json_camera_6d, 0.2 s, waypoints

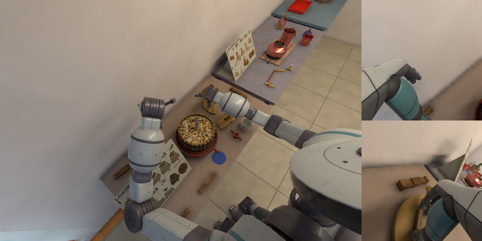R 244 -155 1337, 16 54 82, 28 -83 49, 49, tips 21 19 154, 30 90 155, 6 87 155. L -154 -17 900, 7 53 85, 64 63 -44, 119, tips 22 14 152, 30 -130 154, 6 -130 154. Base. Camera 1104, -6 -53 -85
{"right": {"position": [0.244, -0.155, 1.337], "rotation": [-0.947, -0.152, 0.284, 0.279, -0.826, 0.489], "gripper": 0.049, "thumb": [0.021, 0.019, 0.154], "index": [0.030, 0.090, 0.155], "middle": [0.006, 0.087, 0.155]}, "left": {"position": [-0.154, -0.017, 0.900], "rotation": [0.767, -0.570, 0.294, 0.638, 0.630, -0.443], "gripper": 0.119, "thumb": [0.022, 0.014, 0.152], "index": [0.030, -0.130, 0.154], "middle": [0.006, -0.130, 0.154]}, "base": [0.000, 0.000, 0.000]}

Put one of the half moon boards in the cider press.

{"right": {"position": [0.244, -0.154, 1.338], "rotation": [-0.947, -0.149, 0.284, 0.278, -0.824, 0.494], "gripper": 0.016, "thumb": [0.023, 0.049, 0.148], "index": [0.029, 0.075, 0.151], "middle": [0.006, 0.080, 0.152]}, "left": {"position": [-0.154, -0.017, 0.901], "rotation": [0.767, -0.569, 0.294, 0.638, 0.630, -0.443], "gripper": 0.119, "thumb": [0.022, 0.014, 0.152], "index": [0.030, -0.130, 0.154], "middle": [0.006, -0.130, 0.154]}, "base": [0.000, 0.000, 0.000]}
